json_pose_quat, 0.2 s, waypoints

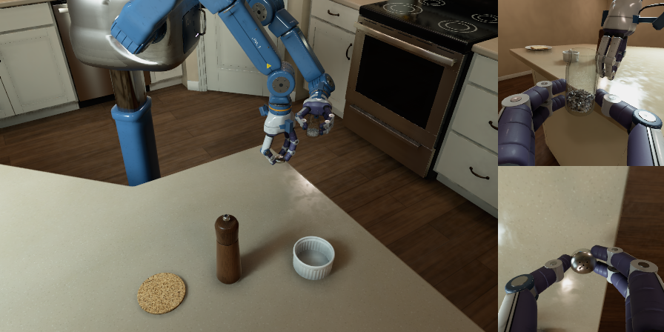R 535 -334 976, 2 -2 -100, 63 77 -1, 23, tips 0 -19 145, 12 20 145, -12 22 146. L 615 -184 996, 0 -100 -10, -100 0 0, 31, tips 0 24 144, 12 -24 146, -12 -25 146. Camera 669 -1240 1641, -19 77 -61, 97 23 0
{"right": {"position": [0.535, -0.334, 0.976], "rotation": [0.013, 0.336, 0.942, -0.008], "gripper": 0.023, "thumb": [0.000, -0.019, 0.145], "index": [0.012, 0.020, 0.145], "middle": [-0.012, 0.022, 0.146]}, "left": {"position": [0.615, -0.184, 0.996], "rotation": [0.474, 0.524, -0.525, 0.475], "gripper": 0.031, "thumb": [0.000, 0.024, 0.144], "index": [0.012, -0.024, 0.146], "middle": [-0.012, -0.025, 0.146]}}

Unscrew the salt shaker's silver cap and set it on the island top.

{"right": {"position": [0.532, -0.340, 0.940], "rotation": [0.014, 0.391, 0.920, -0.010], "gripper": 0.008, "thumb": [0.000, 0.011, 0.130], "index": [0.012, -0.006, 0.134], "middle": [-0.012, -0.005, 0.134]}, "left": {"position": [0.615, -0.183, 0.996], "rotation": [0.475, 0.524, -0.524, 0.475], "gripper": 0.017, "thumb": [0.000, -0.009, 0.128], "index": [0.012, 0.002, 0.135], "middle": [-0.012, 0.003, 0.135]}}
